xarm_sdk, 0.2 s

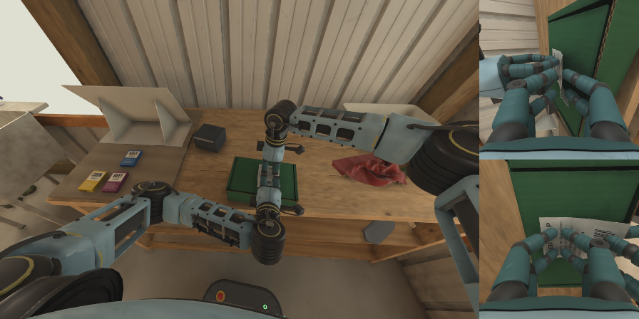R 504 -29 944, 0 0 -100, -100 1 0, 4, tips 19 -9 131, 19 10 131, -19 10 131, -19 -9 131. L 434 -28 956, 91 -1 -41, -41 0 -91, 6, tips 18 11 130, 19 -11 130, -19 -10 129, -19 17 131. Base. Head 10 48. Camera 130 13 1397, 66 12 -74, 17 -98 0
right.set_servo_cartesian([503.9, -28.5, 943.6, -179.9, 0.2, -90.5])
right.set_gripper_position(27)
right.move_thumb(19.0, -9.4, 130.7)
right.move_index(18.6, 10.3, 130.9)
right.move_middle(-18.6, 10.2, 131.0)
right.move_ring(-18.6, -8.9, 130.8)
left.set_servo_cartesian([434.1, -27.8, 955.9, -114.5, -0.4, -90.3])
left.set_gripper_position(42)
left.move_thumb(18.3, 11.0, 129.5)
left.move_index(18.6, -10.8, 129.6)
left.move_middle(-18.6, -10.5, 129.4)
left.move_ring(-18.6, 16.7, 130.7)
base.move(0.0, 0.0, 0.0)
head.move(10.0, 48.0)

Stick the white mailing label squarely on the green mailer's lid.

right.set_servo_cartesian([504.2, -29.4, 933.8, -180.1, 0.1, -90.5])
right.set_gripper_position(114)
right.move_thumb(19.4, -13.8, 132.4)
right.move_index(18.6, 16.2, 133.4)
right.move_middle(-18.6, 16.5, 133.8)
right.move_ring(-18.6, -13.5, 132.8)
left.set_servo_cartesian([414.9, -27.6, 954.5, -114.0, 0.2, -90.5])
left.set_gripper_position(0)
left.move_thumb(18.3, 1.9, 125.0)
left.move_index(18.6, 4.3, 122.6)
left.move_middle(-18.6, 5.1, 121.5)
left.move_ring(-18.6, -2.2, 122.2)
base.move(-0.2, 0.0, 0.0)
